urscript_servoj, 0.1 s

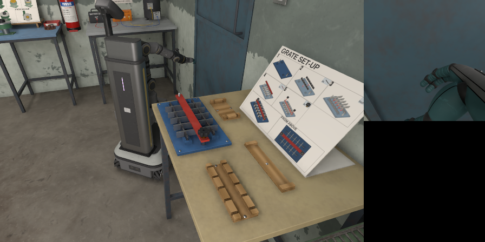R joints 15 -10 -10 131 30 -2 35, 490 -168 705, 77 25 -59, 31 -95 0, 56, tips 12 5 104, 20 74 105, 5 73 105. Torso joints 149. Base. Camera -1284 -801 1408, 77 30 -57, 37 -93 -1
servoj([0.2635, -0.1809, -0.1677, 2.2789, 0.5242, -0.0416, 0.6119])
rq_move(78)
set_thumb([0.012, 0.005, 0.104])
set_index([0.020, 0.074, 0.105])
set_middle([0.005, 0.073, 0.105])
set_torso([0.149])
set_base([0.000, 0.000, 0.0000])

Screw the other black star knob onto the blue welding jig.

servoj([0.2641, -0.1821, -0.1701, 2.2814, 0.4672, -0.0415, 0.6668])
set_torso([0.124])
set_base([0.000, 0.000, 0.0004])
